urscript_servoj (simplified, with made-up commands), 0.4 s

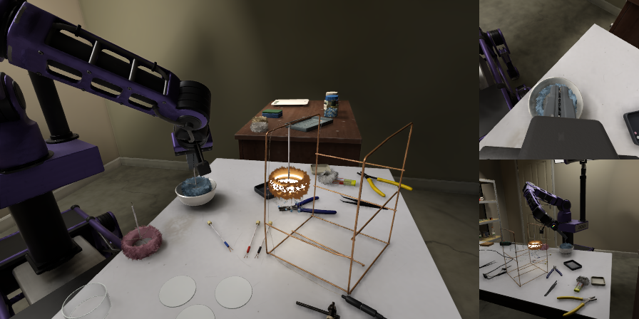R joints 20 64 61 101 -15 61 -105, 355 283 113, -57 40 -72, 57 82 0, 1. Torso joints 79. Camera 835 -99 365, -60 71 -38, 78 62 -7
servoj([0.3563, 1.1131, 1.0714, 1.7585, -0.2633, 1.0608, -1.8295])
rq_move(252)
set_torso([0.079])

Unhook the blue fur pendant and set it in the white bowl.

servoj([0.3492, 1.1288, 1.0573, 1.7572, -0.2740, 1.0459, -1.8336])
rq_move(255)
